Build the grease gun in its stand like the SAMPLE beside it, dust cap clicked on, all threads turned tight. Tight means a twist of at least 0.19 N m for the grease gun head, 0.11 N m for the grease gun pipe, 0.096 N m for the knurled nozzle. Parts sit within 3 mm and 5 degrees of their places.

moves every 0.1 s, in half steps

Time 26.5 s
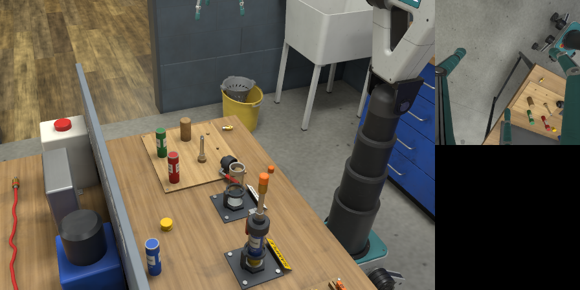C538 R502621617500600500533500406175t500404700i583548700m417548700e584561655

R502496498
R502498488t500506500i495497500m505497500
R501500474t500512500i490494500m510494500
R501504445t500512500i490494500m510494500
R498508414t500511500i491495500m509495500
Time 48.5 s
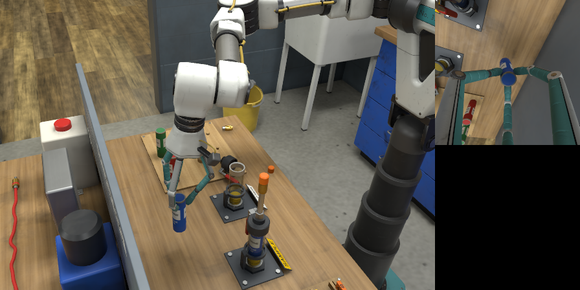C538 R485661418488599496403487479025t500482699i517510698m483511699e517586507

R577420580500522498500t500516495e491462592
R577424582502520498500
R576428584502520498500t500515495i481489493m521486492
R580434585502522498500
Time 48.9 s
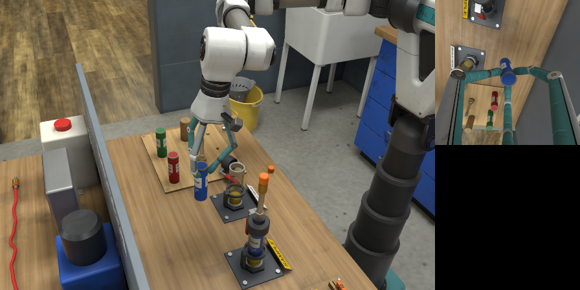C538 R497649432488599498401488491025t500482698i517510698m483511699e516581522

R582444587500524498500
R585454590500524498500
R585474592502524498500
R582490587502524498500e515492581
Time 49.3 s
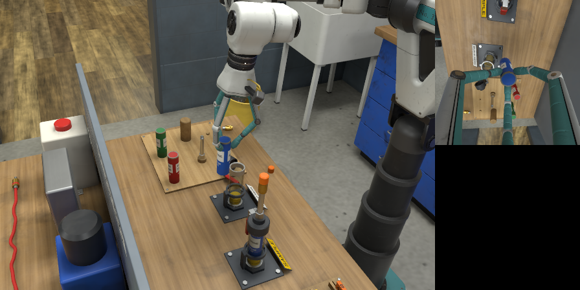C538 R510642447488599499401488505025t500482698i517510698m483511699e517578537

R567506569502522500500e514500566
R549510549502516500500
R529508527
R514504511500504498500
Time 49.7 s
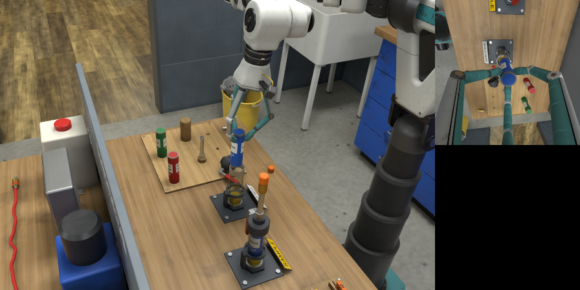C538 R518644455487599501402487513025t500482698i517510698m483511699e519578545

R506500501500502498500
hold
hold
R502500498
R502506498502500498500
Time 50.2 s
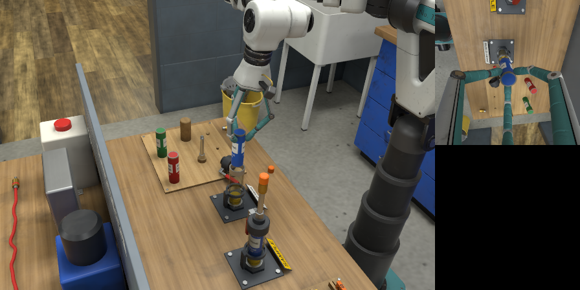C538 R518644455488599501402488514025t500482698i517510698m483511699e520578545

R502516498
R502524498
R502536498502500500500
R502546498
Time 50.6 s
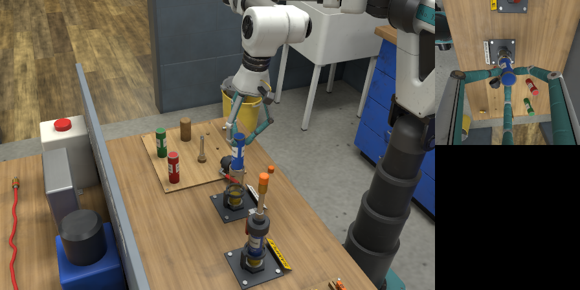C538 R518648455489599502402489514025t500482698i517510698m483511699e519580545

R504558499
R504568499
R504568499
R504562499
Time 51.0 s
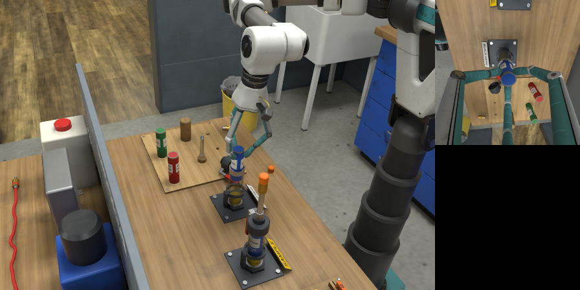C538 R518659455489599503402489514025t500482698i517510698m483511699e520586544

R502544498
R502528498t500514496i481490493m521486491
hold
hold
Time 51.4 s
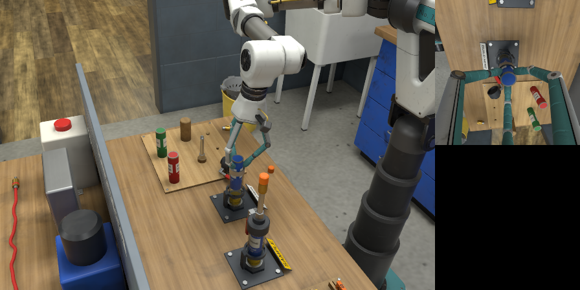C538 R518665455489599503402489514026t500482699i517510698m483510699e520590544

hold
hold
Rt500507498i490495497m511493496
Rt500501500i500500501m500500501
Rt500499500i501500500m499500500
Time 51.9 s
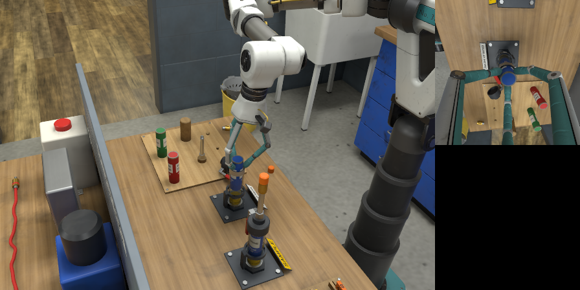C538 R518665455489599502402488514028t500481699i518511699m482511700e521590544

Rt500498500i501501500m499501500
Rt500498500i501501499m499501499
Rt500498500i502501500m498501500
Rt500494500i505502500m495502500
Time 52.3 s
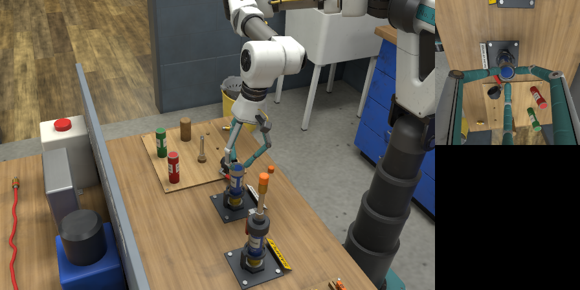C538 R518665455489599502402488514033t500478699i520512699m480512699e521590544

Rt500494500
hold
Ri502501500
hold
Rt500499500
R502492502500498500500
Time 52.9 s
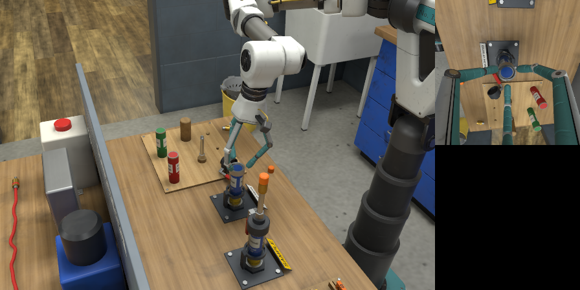C538 R518665455489599502402488514043t500472699i524514699m476514699e521590544

R503484507498496500500
R499474524495492497500t500494500i505503500m494503500
R494466548488486491500t500490500i509505500m490506500e526474587
R485468579483478486500e547470626
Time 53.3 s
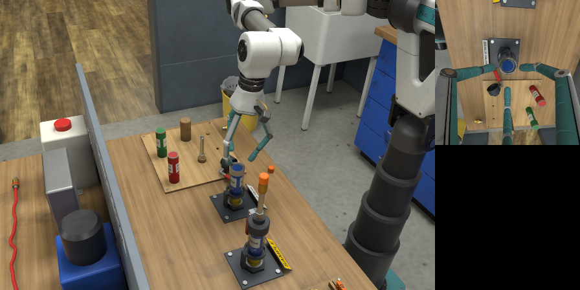C538 R517661459491600498401491509059t500464699i531518699m469518699e522588550

R478478604477470485500
R475498619475466484500
R473520625472466486500
R474542621474468486500
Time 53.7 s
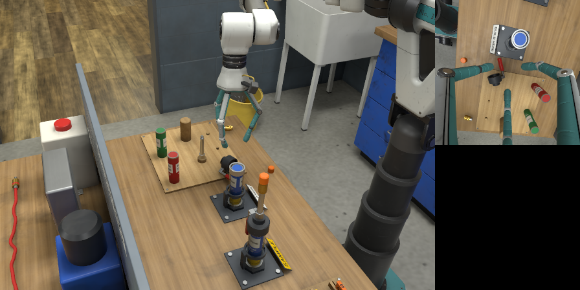C538 R513662478502598483400500491064t500462699i533519699m466520699e535584575

R476560613474470488500
R478574602475472491500
R481582590477474493500
R485576572481478494500
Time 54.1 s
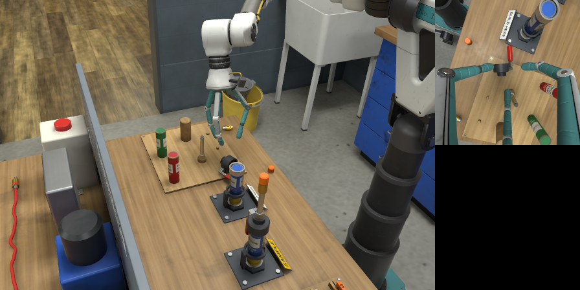C538 R510674494512595470403504475064t500462699i533519699m466520699e548584590

R489562553487484495500
R496540530490490498500
R499520514496494499500
hold
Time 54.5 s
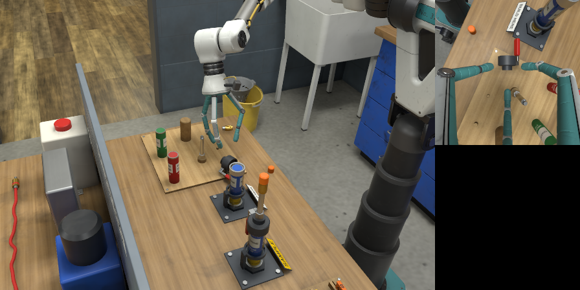C538 R509680499515593466405504469064t500462699i533519699m466520699e552585593

hold
hold
R505506495
R508518491500500500500
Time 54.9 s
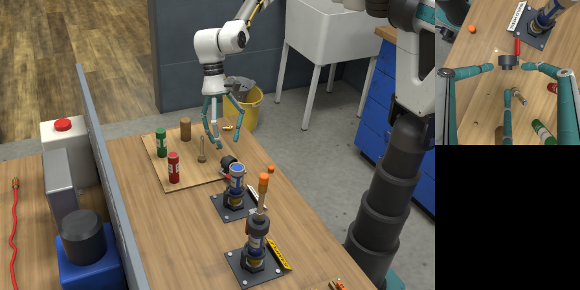C538 R509681499515593466405504469064t500462699i533519699m466520699e551585593

R512540484
R513556478
R514564474e482524480
R514562474e482520480
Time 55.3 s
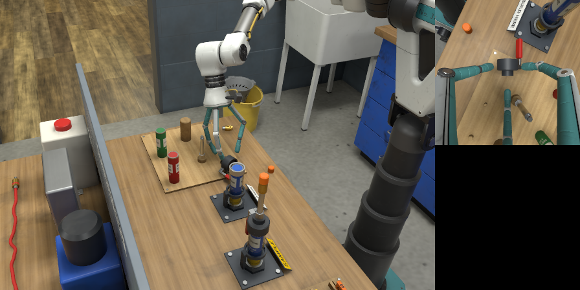C538 R511690496516593466405505469064t500462699i533519699m466520699e549588590

R510548480
R509532486
R506516493
hold
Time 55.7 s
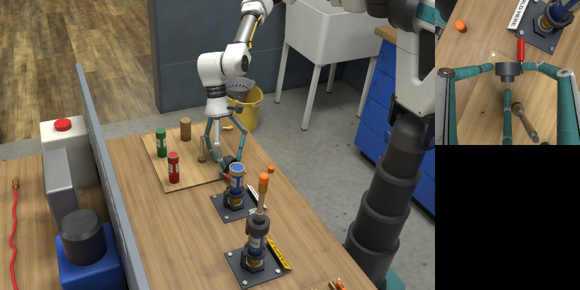C538 R512696493516593466405504469064t500462699i533519699m466520699e547591588

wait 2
Rt500502500i498499500m502499500
Rt500508500i493496500m507496500
Rt500511500i490495500m510494500
Rt500511500i496498501m510494500
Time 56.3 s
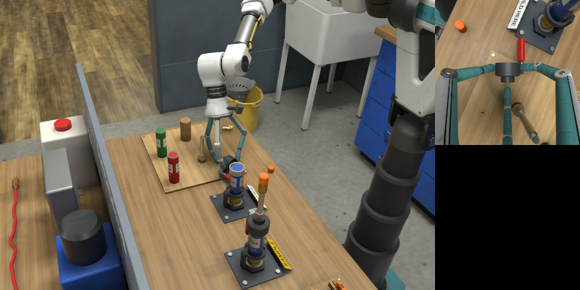C538 R512696493515593466405504469053t500467699i529518699m473516699e547591588

Rt500498500i502500500m510494500
Rm510494500
Rm510494500
Rm510494500
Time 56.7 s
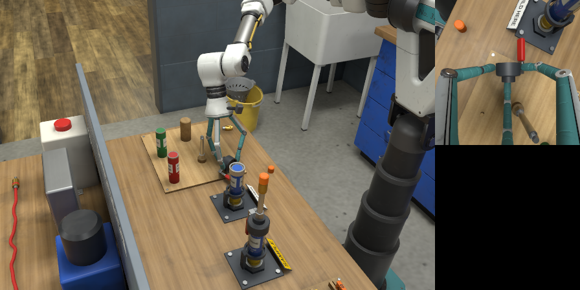C538 R512696493515593466405504469046t500465699i532519699m485509700e547591588

Rt500509498i490494498m507496497
Rt500517496i480488495m514492492
Rt500522494i473484492m520489489
Rt500520495
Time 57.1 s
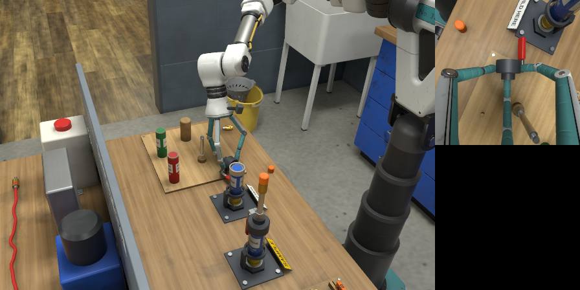C538 R512696493515593466405504469038t500469698i529518699m490505697e547591588

Ri475483492m518490492
hold
Ri476482492
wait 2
R502488498498498500500m517491493
R504476499496494501500
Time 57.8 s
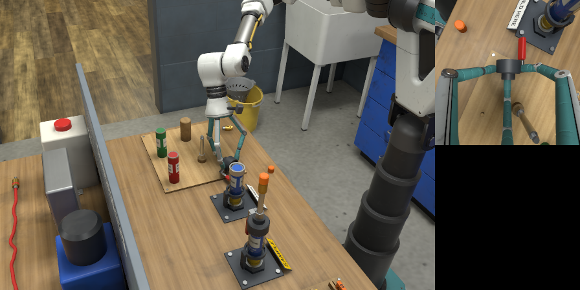C538 R512696493516593466405504469037t500470698i528519699m490505697e547591588

R509450498489476504500
R517424497482454508500i476481492
R524396495470426514500
R531380490461406518500
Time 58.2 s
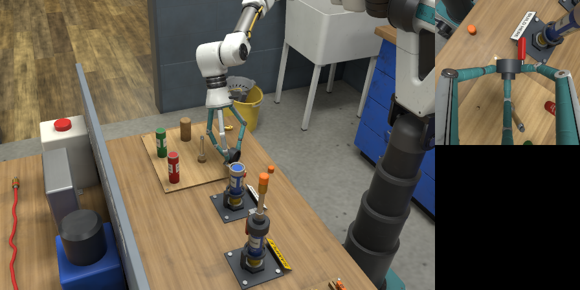C538 R514686493520590461414497449037t500470698i529518699m490505697e549587591

R534372485452396523500
R537372479446392523500
R536380475441394526500
R535392469436396529500i476480491m516492493
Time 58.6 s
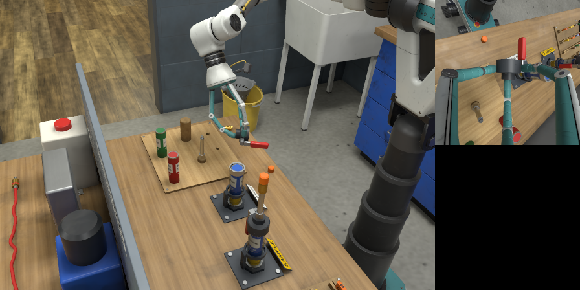C538 R520665490534581453458468415037t500470698i529518699m491505697e551583593

R533412462431398534500
R528432455427402536500e477502481
R521456447422406539500
R512474441420410540500
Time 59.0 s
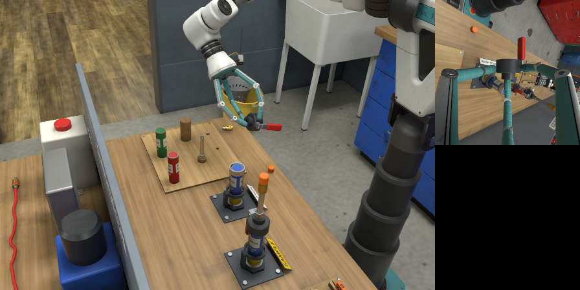C538 R525652483548569446514433427037t500470698i529518699m491506697e548583591

R506496434416414541500
R497512428411420542500m515492494
R486530423409426544500
R476538419406432546500
